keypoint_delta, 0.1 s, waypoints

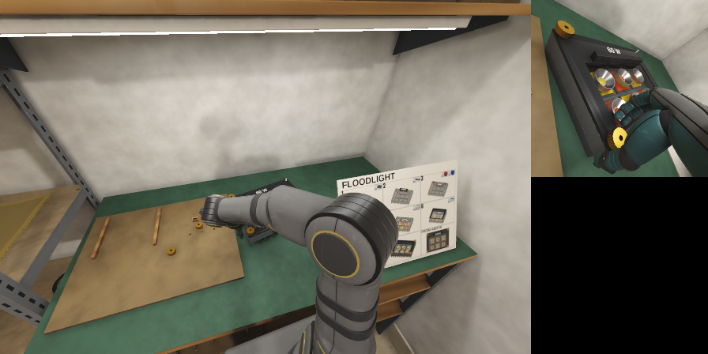R -55 544 419, 1 100 0, 61 -1 79, 49, tips 12 7 104, 18 69 105, 3 69 105. Base. Camera 619, 0 62 79, 100 0 0

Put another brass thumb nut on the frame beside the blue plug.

R492480503501500502496500495t501503500i500500500m500500500 B500499500
